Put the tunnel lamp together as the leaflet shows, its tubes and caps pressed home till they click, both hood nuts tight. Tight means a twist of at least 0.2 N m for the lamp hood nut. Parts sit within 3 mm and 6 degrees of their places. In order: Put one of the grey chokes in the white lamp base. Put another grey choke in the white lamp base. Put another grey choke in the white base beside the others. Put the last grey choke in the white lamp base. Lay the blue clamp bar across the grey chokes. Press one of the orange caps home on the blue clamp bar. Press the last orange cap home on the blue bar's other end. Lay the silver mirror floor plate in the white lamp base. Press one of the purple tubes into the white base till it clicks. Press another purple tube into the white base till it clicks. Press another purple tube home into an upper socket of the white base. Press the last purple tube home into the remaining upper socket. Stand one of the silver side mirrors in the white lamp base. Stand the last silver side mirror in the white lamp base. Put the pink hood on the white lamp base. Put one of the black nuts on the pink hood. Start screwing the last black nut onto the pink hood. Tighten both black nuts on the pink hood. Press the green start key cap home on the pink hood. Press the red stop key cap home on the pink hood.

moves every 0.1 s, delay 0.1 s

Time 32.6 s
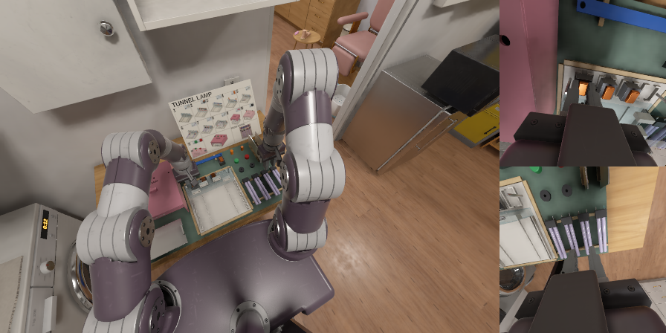C558 R521666355501600500589500545024e524548322 L434695347500600498589501545025e439581307

hold
hold
hold
R492502503 L499489499
R482507508500500500508 L499478499500502500500
R471511513 L499474503501508499500
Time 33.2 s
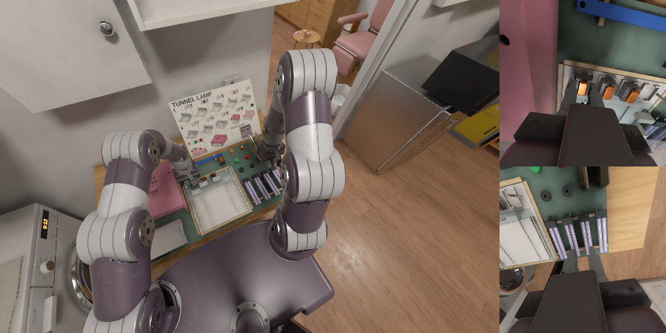C558 R521666355501600500589500545024e524549322 L434695347500600498589501545023e439580306

R464514517 L498478510501515498507
R459517520 L496487517502525496500
R457518521 L496496523504533495500
R458517520 L496503525505537496500
R458517520 L496506526506539496500
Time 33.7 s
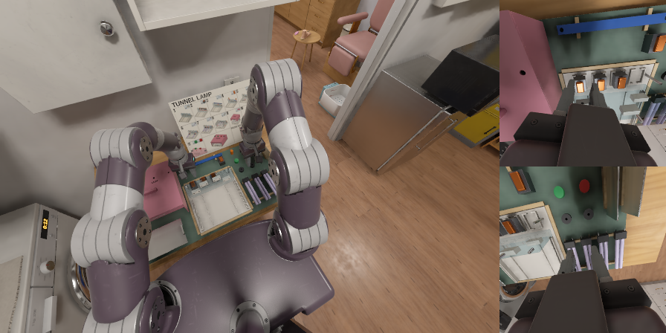C558 R502675366501600499589499545032e512558331 L433686354505600501599495512030e437577305

R458517520 L496507525507540496500
R458517520 L496507525508539496500
R458517520 L495508526509538497500
R458517520 L495509526510538497500
R463515518 L496511523510534498500
